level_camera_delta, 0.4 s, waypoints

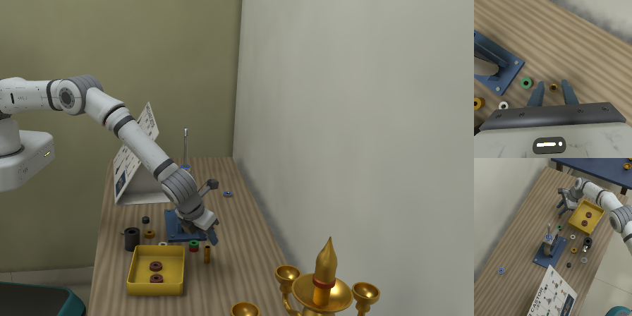R -38 687 1156, 34 86 38, 75 -1 -66, 35. Camera 767, 2 36 93, 100 -6 0

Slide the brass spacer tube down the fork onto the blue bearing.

R499537500
